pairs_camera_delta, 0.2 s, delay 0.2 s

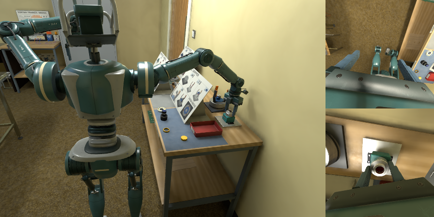R 439 23 1212, -3 87 50, 54 43 -72, 50. L -498 -304 1125, -4 87 50, 99 -3 12, 110. Base. Camera 684, 3 -87 -50

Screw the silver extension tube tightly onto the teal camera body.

R: position x=+0 y=-3 z=+3 rotation rx=+0.4 ry=-0.3 rz=+0.1 grip=+10 | L: position x=+0 y=+0 z=+1 rotation rx=-0.1 ry=+0.0 rz=+0.0 | base forward=+0 left=+0 turn_left=+0.0
